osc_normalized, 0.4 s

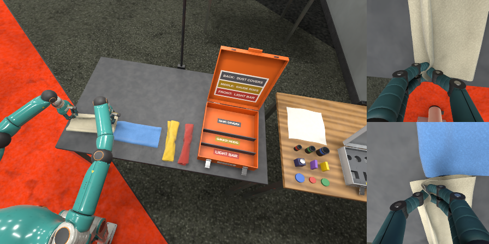R 722 -125 33, 9 6 -99, -100 1 -9, 0, tips 0 -6 146, 12 7 147, -12 7 147. L 705 123 31, 8 -6 -99, -100 -1 -8, 0, tips 0 6 146, 12 -4 147, -12 -3 146. Base. Camera 225 -625 1124, 46 4 -89, 17 -98 5

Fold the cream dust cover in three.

[0.043, 0.001, 0.001, -0.004, -0.060, -0.011, 1.00, 0.000, -0.243, 0.103, 0.000, 0.215, 0.068, 0.000, 0.212, 0.068, 0.039, 0.001, 0.000, -0.002, -0.055, 0.014, 1.00, 0.000, 0.240, 0.102, 0.000, -0.220, 0.077, 0.000, -0.208, 0.071, 0.000, 0.000, 0.000]
